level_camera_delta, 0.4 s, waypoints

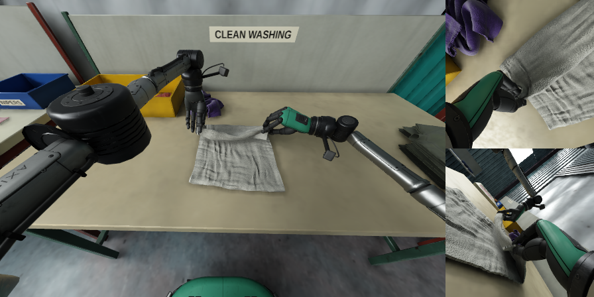R 158 340 424, -60 68 42, -72 -69 9, 0, tips 16 38 126, 25 52 126, 4 48 126, -12 47 122, -28 49 109. L -83 342 427, -1 66 -75, 0 -75 -66, 0, tips 15 -38 126, 19 -53 126, 4 -48 126, -12 -47 122, -28 -49 109. Base. Head 0 34. Camera 1231, 0 72 70, 100 0 0

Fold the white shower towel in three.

R501499500497496499500t501525490i495485494m501494497r500500500l500501500 L500499501501500500501t503475490i501516494m501507496r500500500l500500500 B500500500
